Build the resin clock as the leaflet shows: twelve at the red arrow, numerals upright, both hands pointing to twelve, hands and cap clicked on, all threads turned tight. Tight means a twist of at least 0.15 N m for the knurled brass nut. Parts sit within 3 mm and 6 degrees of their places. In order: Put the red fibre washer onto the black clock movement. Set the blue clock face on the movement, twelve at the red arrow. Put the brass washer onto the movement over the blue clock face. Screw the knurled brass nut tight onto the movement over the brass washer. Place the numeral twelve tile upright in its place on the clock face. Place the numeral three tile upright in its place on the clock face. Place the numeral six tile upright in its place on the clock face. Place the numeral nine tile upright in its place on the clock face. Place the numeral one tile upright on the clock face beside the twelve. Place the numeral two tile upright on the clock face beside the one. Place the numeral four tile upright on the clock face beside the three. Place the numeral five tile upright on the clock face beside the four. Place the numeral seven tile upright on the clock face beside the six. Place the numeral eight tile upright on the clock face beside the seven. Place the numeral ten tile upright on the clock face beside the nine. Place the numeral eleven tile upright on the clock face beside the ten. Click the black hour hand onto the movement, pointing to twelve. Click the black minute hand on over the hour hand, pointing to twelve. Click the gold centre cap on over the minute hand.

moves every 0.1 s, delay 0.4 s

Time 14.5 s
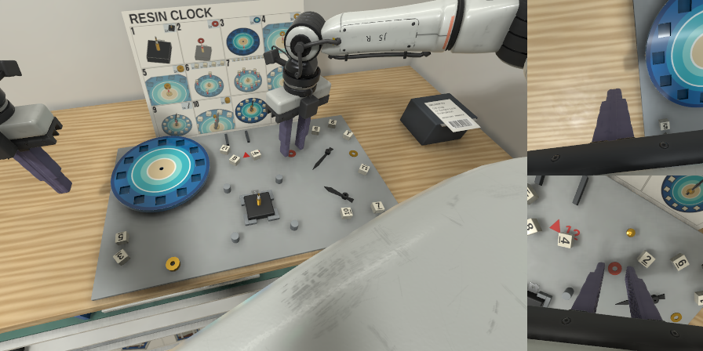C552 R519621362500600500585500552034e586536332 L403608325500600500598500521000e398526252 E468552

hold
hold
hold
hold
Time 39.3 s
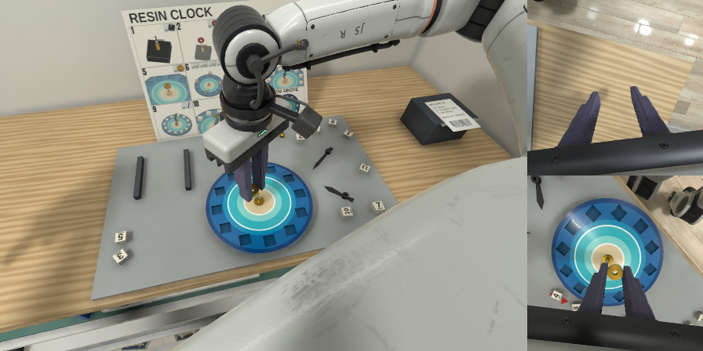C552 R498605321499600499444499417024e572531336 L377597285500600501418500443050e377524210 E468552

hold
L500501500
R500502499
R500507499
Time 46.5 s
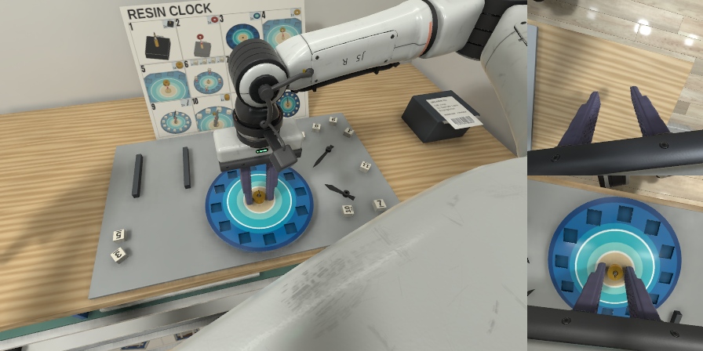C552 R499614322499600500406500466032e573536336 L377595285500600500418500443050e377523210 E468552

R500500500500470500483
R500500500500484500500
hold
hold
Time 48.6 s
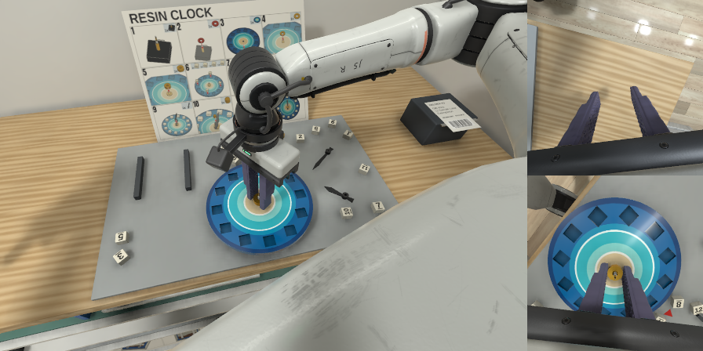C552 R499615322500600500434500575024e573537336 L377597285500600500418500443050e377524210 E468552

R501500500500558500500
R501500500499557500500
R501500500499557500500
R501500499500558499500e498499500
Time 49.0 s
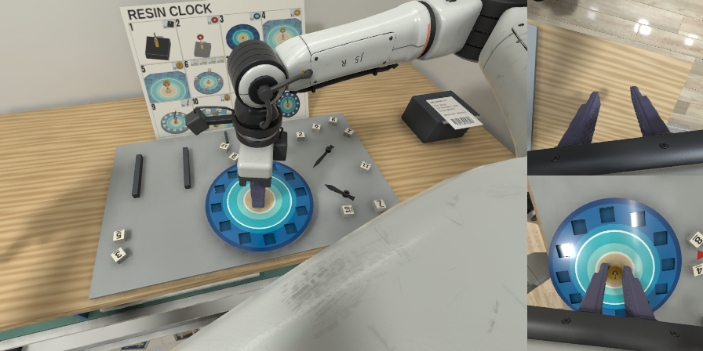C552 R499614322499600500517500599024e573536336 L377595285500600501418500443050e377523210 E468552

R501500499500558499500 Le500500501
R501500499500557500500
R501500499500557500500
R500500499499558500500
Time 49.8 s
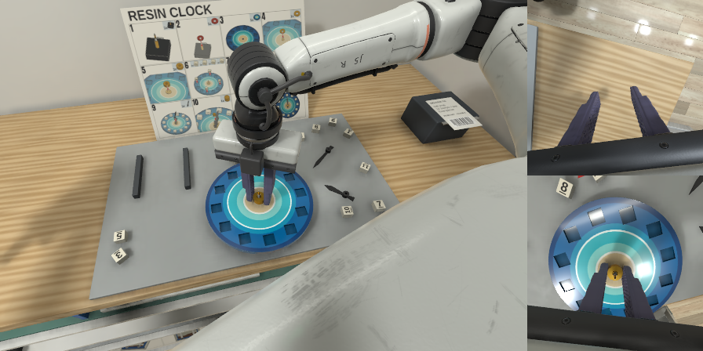C552 R499614322500600500593500464024e572536336 L377595285500600500418500443050e377523210 E468552

hold
hold
R500500500500500500510
R500500500500500500508
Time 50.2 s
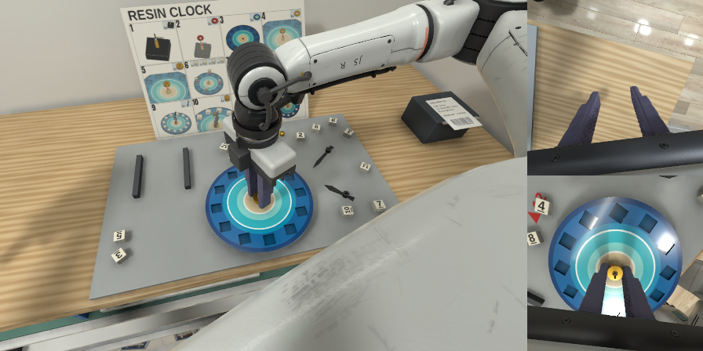C552 R499614322500600500558500418024e572537336 L377595285500600500418500443050e377523210 E468552

hold
hold
R500500500500496500500
R500500500500475500500
R500500500500454500500e500497500
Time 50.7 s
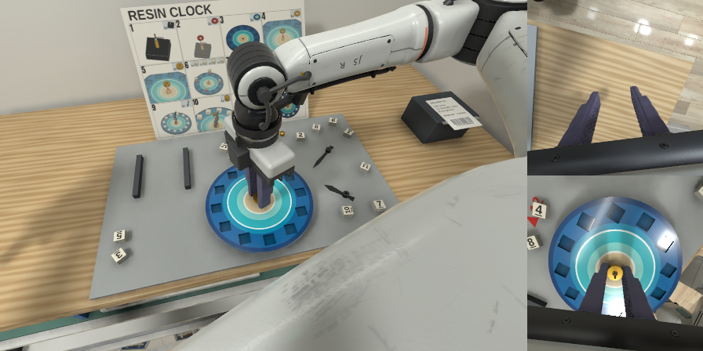C552 R499614322500600500556500417032e572537336 L377595285500600500418500443050e377523210 E468552

R500500500500445500500
R500500500500442500500
R500500500500442500500
R500500500500443500500e500497500
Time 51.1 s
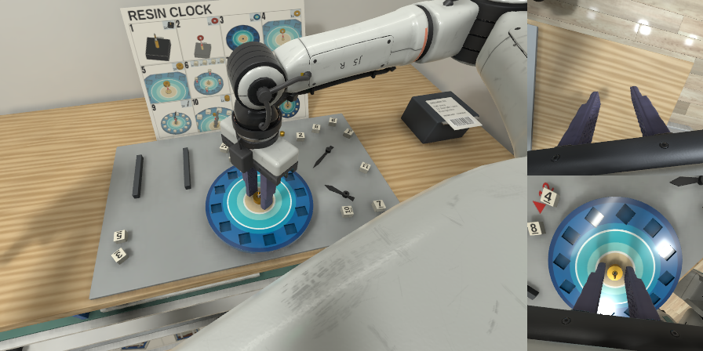C552 R499614322500600500576500435032e572537336 L377595285500600500418500443050e377523210 E468552

R500500500500443500500
R500500500500442500500
R500500500500442500500
R500500500500443500500e501498500
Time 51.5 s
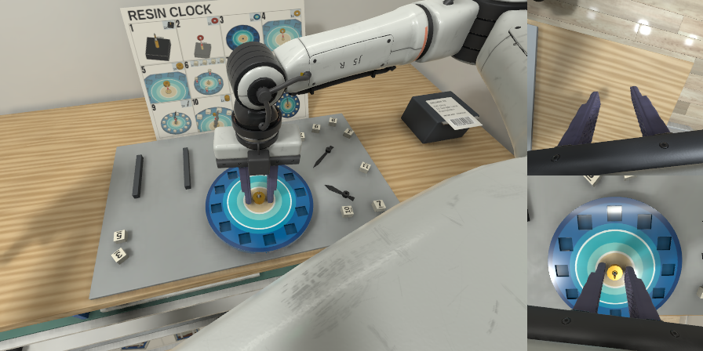C552 R499614322500600500599500516032e572537336 L377595285500600500418500443050e377523210 E468552

R500500500500443500500
R500500500500442500500
R500500500499442500500
R500500500499443500500e502497500
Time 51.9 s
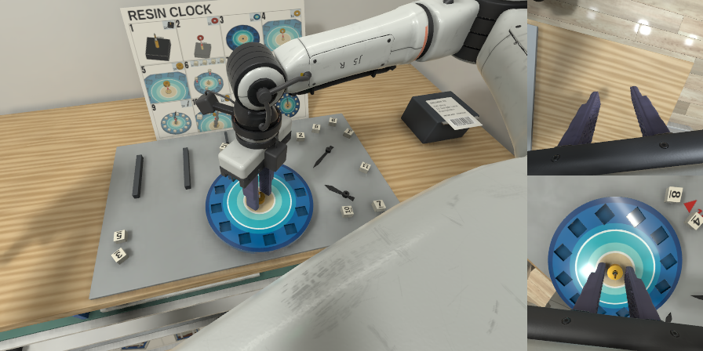C552 R499614322500600500550500587032e572537336 L377595285500600500418500443050e377523210 E468552

R500500500500443500500
R500500500500442500500
R500500500500442500500
R500500500500443500500e501498500
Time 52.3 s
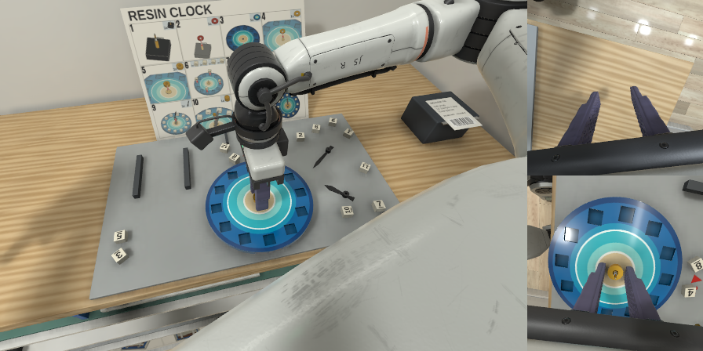C552 R499614322500600500464500593032e572537336 L377595285500600500418500443050e377523210 E468552

R500500500500443500500
R500499500500443500500
R500500500500443500500
R500501500500442500500e499497500
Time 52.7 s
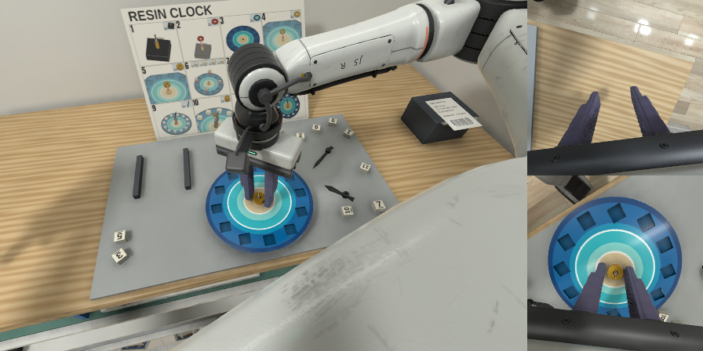C552 R499615322500600500405500532032e573536336 L377596285500600500418500443050e377523210 E468552

R500500500500442500500
R500499500500445500500
R500500500500456500500
R500500501501470500483
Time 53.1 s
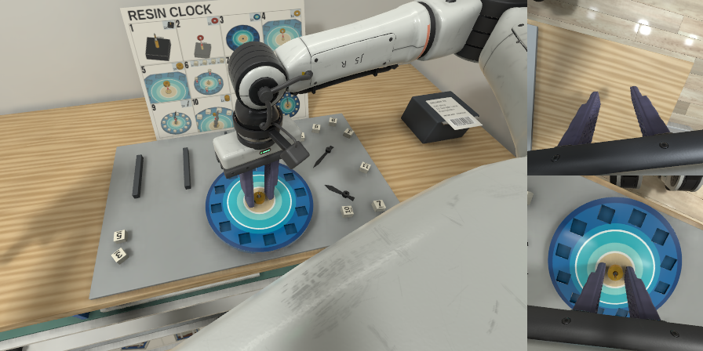C552 R499615322500600500421500438032e572536336 L377595285500600501418500443050e377523210 E468552

R500500500501484500500
R500500500500495500500
R500500500
hold
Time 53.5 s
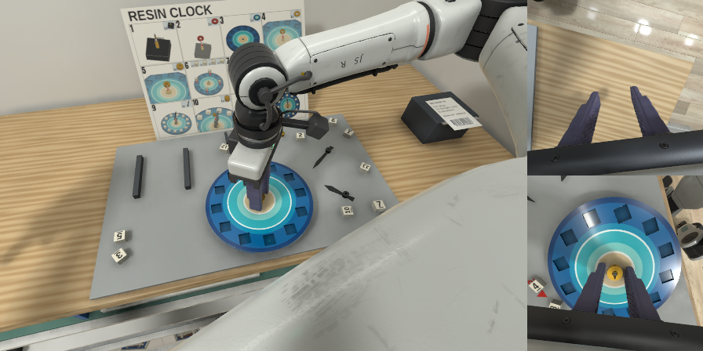C552 R499614322500600500473500404032e572536336 L377596285500600500418500443050e377524210 E468552

hold
hold
hold
R500500500500524500500e500497500
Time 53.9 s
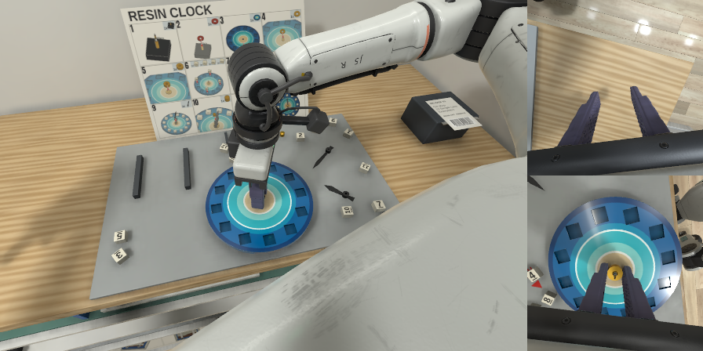C552 R499614322500600500481500402024e572536336 L377596285500600500418500443050e377523210 E468552

R500500500500549500500
R500500500500557500500
R500500500500557500500
R500500500500558500500e499499500
R500500500500558500500
R500500501500557500500
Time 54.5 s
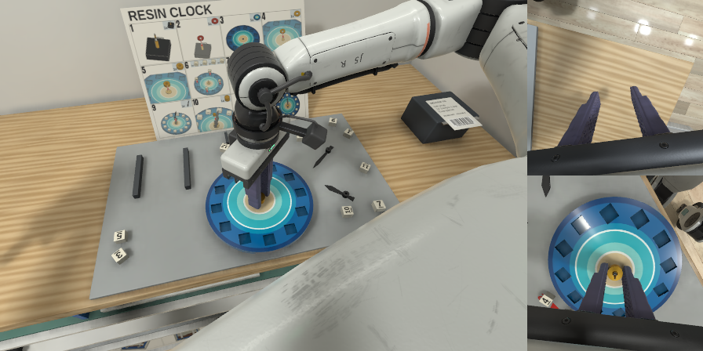C552 R499614322500600500438500421024e572535336 L377595285500600500418500443050e377523210 E468552

R500500501500557500500
R501500501500558500500e501499500
R501500500500558500500
R501500500500557500500
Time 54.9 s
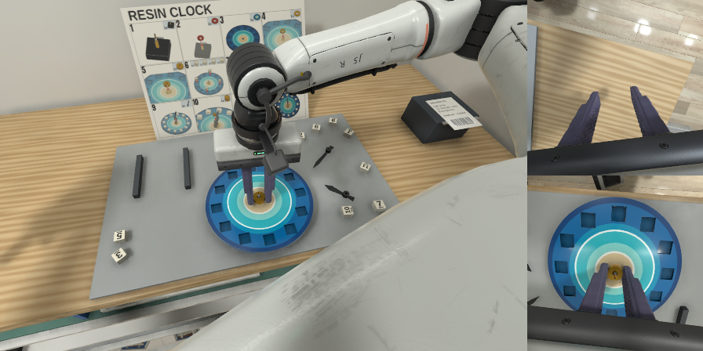C552 R499614322500600500400500498024e572536336 L377595285500600500418500443050e377523210 E468552

R501500500500557500500e501499499
R501500500500558500500 Le501501501
R501500500500558500500
R501500500500557500500
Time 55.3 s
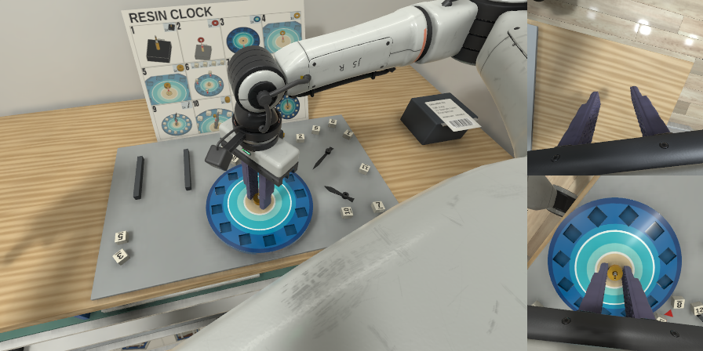C552 R499615322500600500435500576024e572537336 L377596285500600500418500443050e377524210 E468552

R501500500500557499500
R501500500500557499500
R501500499500558500500
R501500499500558500500
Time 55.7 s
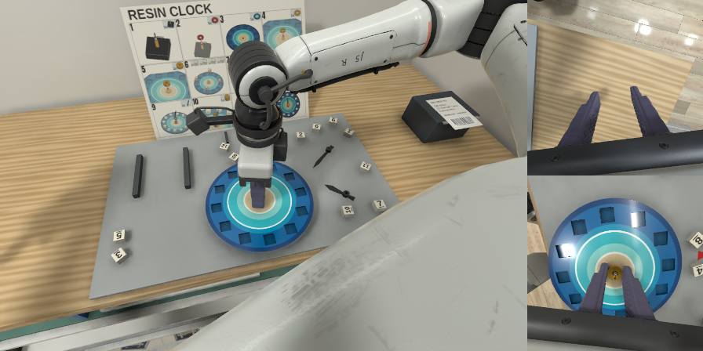C552 R499614322499600500517500599024e572535336 L377595285500600501418500443050e377523210 E468552

R501500499500557500500e500498500
R501500499500557500500
R501500499499557500500
R501500499499558500500
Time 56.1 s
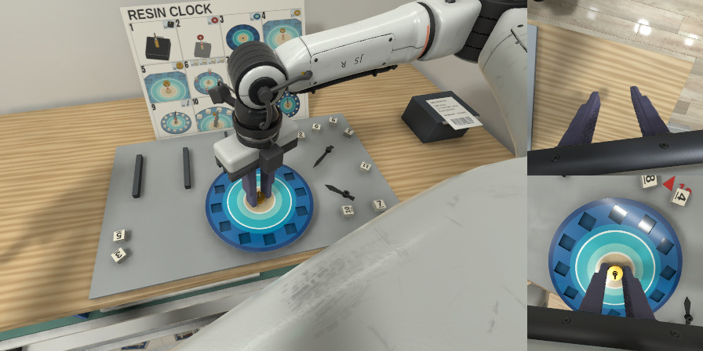C552 R499614322499600500587500549024e573536336 L377595285500600500418500443050e377523210 E468552

R500500499500556500500e499500500
R500500499500544500500
R500500499500530500500
R500500499499515500500
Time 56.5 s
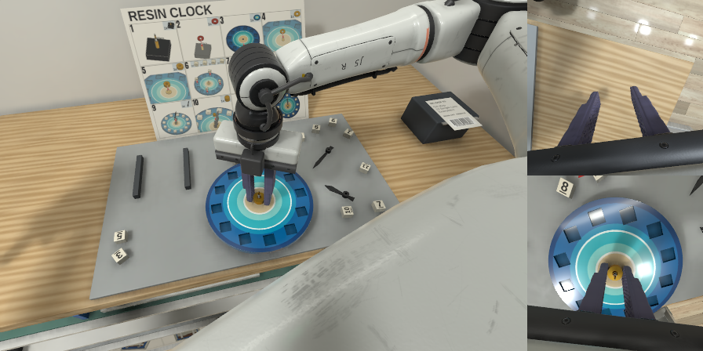C552 R499615322499600500589501454024e573538336 L377596285500600500418500443050e377523210 E468552

R500500499499505500500
R500500499500501500500
hold
R500500499500499500510
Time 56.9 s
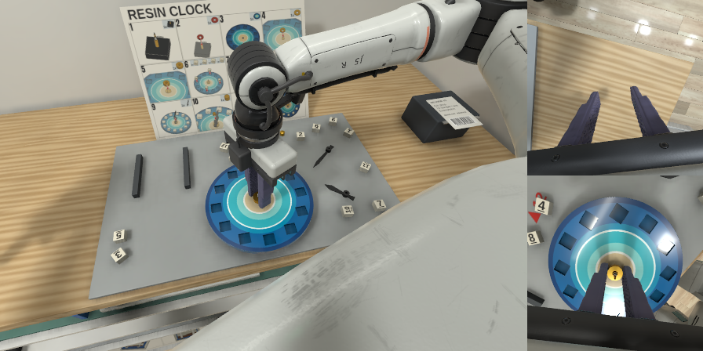C552 R499614322500600500558500419024e573537336 L377595285500600500418500443050e377523210 E468552

R500500500500499500508
hold
hold
hold
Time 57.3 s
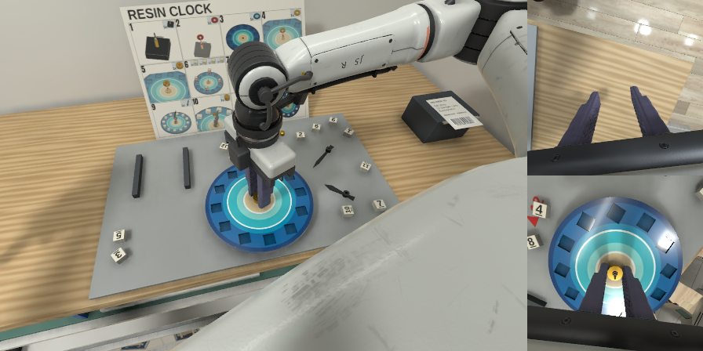C552 R499614322500600500557500418024e573537336 L377595285500600500418500443050e377523210 E468552

R500500500
R500500500500496500500
R500500500500476500500
R500500500500454500500e500496500
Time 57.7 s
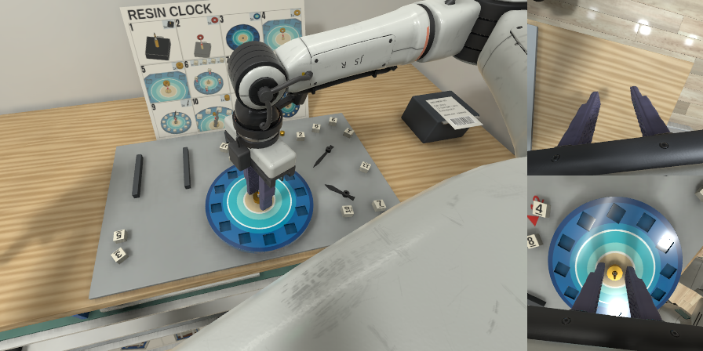C552 R499614322500600500557500418032e573537336 L377595285500600500418500443050e377523210 E468552

R500500500500444500500
R500500500500443500500
R500500500500443500500
R500500500500442500500e500498500
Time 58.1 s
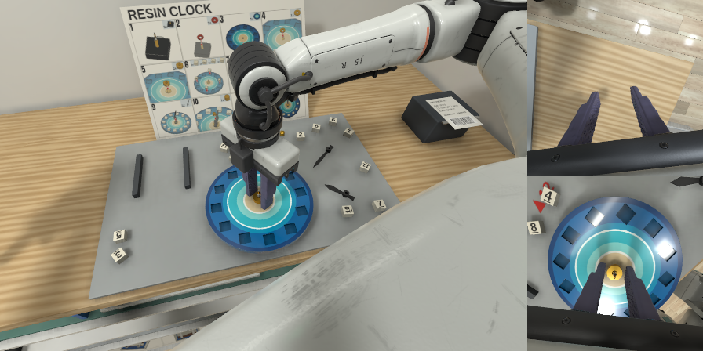C552 R499614322500600500576500435032e573537336 L377595285500600500418500443050e377523210 E468552

R500500500500442500500
R499500500500443500500
R500500500500443500500
R500500500500442500500e500498500
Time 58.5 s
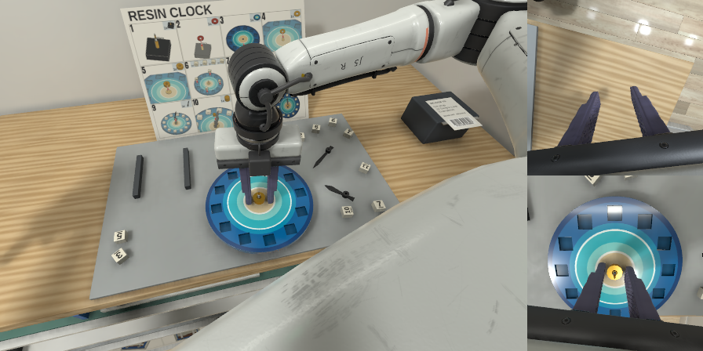C552 R499615322500600500598500517032e573537336 L377596285500600500418500443050e377523210 E468552

R500500500500442500500
R500500500500443500500
R500500500500443500500e501498500
R500500500500443500500
